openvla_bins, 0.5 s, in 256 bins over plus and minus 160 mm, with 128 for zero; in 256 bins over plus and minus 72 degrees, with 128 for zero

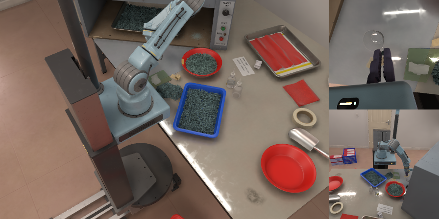R -28 -342 1670, 21 35 91, 67 63 -39, 6. Base. Camera 1228, -3 -60 -80

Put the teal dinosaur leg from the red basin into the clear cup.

121 125 140 128 125 125 13 128 128 128
